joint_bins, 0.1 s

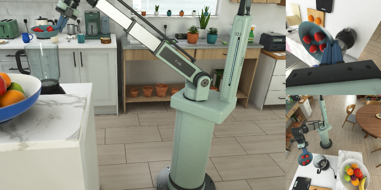R joints 38 127 171 173 2 -97 -102, 674 -479 404, 41 -28 -87, -80 35 -49, 5. Camera 1350 545 616, -72 -54 -43, -61 79 3

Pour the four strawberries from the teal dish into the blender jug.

126 128 128 128 126 128 129 0
